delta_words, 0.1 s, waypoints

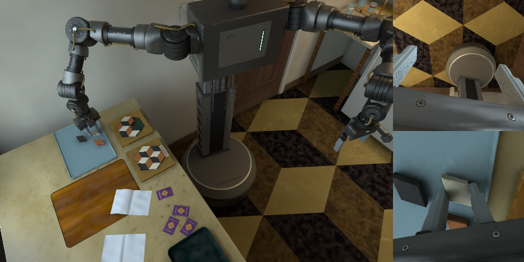R -533 1080 821, 0 100 0, 70 0 72, 29. L 580 902 611, 0 100 0, -94 0 -34, 110. Base. Camera 1108, -2 80 60, 100 2 0

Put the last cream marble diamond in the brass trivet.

R up 10 tipaway 0 close 11 L right 0 B501500500
